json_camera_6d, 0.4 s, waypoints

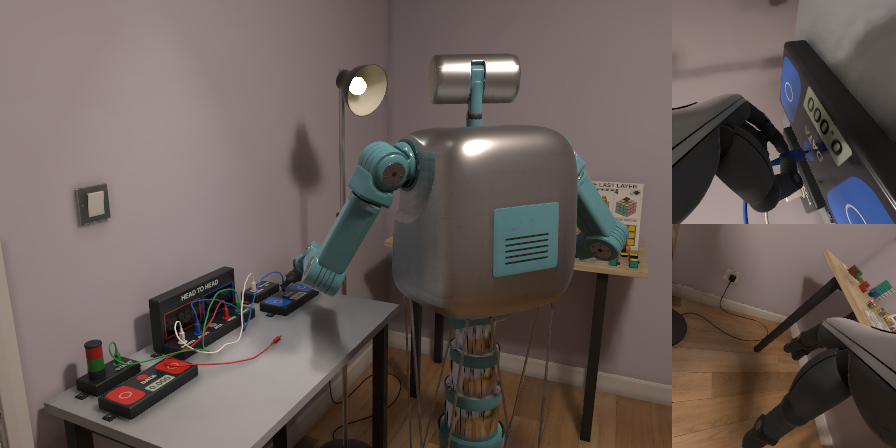R 547 236 1848, 1 97 23, -39 -21 90, 96, tips 15 -12 123, 21 106 124, 4 106 125. L -175 201 1752, -75 60 30, -21 21 -95, 1, tips 18 -35 107, 19 -57 108, 7 -45 63. Base. Camera 657, -1 -97 -23
{"right": {"position": [0.547, 0.236, 1.848], "rotation": [-0.923, 0.103, -0.371, -0.385, -0.210, 0.899], "gripper": 0.096, "thumb": [0.015, -0.012, 0.123], "index": [0.021, 0.106, 0.124], "middle": [0.004, 0.106, 0.125]}, "left": {"position": [-0.175, 0.201, 1.752], "rotation": [0.631, 0.775, 0.030, -0.211, 0.209, -0.955], "gripper": 0.001, "thumb": [0.018, -0.035, 0.107], "index": [0.019, -0.057, 0.108], "middle": [0.007, -0.045, 0.063]}, "base": [0.000, 0.000, 0.000]}

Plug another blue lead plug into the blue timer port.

{"right": {"position": [0.547, 0.236, 1.848], "rotation": [-0.923, 0.103, -0.371, -0.385, -0.210, 0.899], "gripper": 0.096, "thumb": [0.015, -0.012, 0.123], "index": [0.021, 0.106, 0.124], "middle": [0.004, 0.106, 0.125]}, "left": {"position": [-0.175, 0.209, 1.754], "rotation": [0.655, 0.742, 0.142, -0.207, 0.357, -0.911], "gripper": 0.000, "thumb": [0.022, -0.059, 0.089], "index": [0.024, -0.033, 0.089], "middle": [0.007, -0.045, 0.063]}, "base": [0.000, 0.000, 0.000]}
